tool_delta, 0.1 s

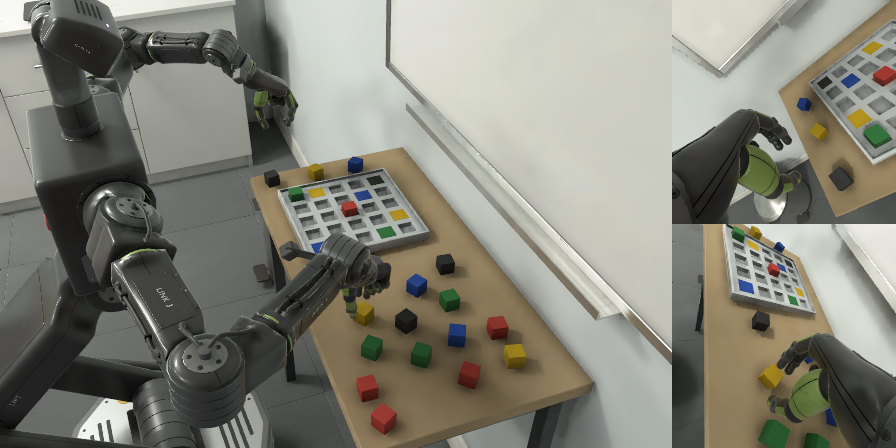R 13 840 860, 0 100 1, 34 -1 94, 37, tips 15 21 124, 23 73 125, 6 72 125, -10 40 66, -22 39 60. L -168 755 1394, 0 100 0, -95 0 -31, 38, tips 16 -20 124, 24 -73 126, 6 -73 125, -10 -40 66, -22 -39 59. Base. Camera 1669, -2 61 79, 100 3 0

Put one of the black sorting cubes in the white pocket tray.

R473465504501500509501t500501500i500500500m500499500r500500500l501500499 L500500500500500500499t500501500i500500500m500499500r500500500l500500500 B500500500
